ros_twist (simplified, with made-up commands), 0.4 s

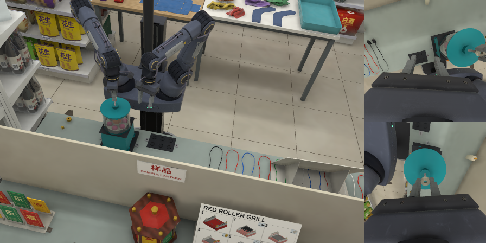R 335 -84 363, 1 0 -100, 97 24 0, 22. L 362 79 383, 19 -7 -98, -34 -94 0, 48. Base. Camera 1426 352 1457, -68 -5 -74, -16 98 8

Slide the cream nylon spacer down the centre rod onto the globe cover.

right_twist: {linear: {x: -0.002, y: -0.003, z: -0.033}, angular: {x: 0.00, y: 0.00, z: 0.00}}
right_gripper: {position: 0.000}
left_twist: {linear: {x: 0.000, y: 0.000, z: 0.000}, angular: {x: 0.00, y: 0.00, z: 0.00}}
left_gripper: {position: 0.048}
cmd_vel: {linear: {x: 0.000, y: 0.000}, angular: {z: 0.000}}
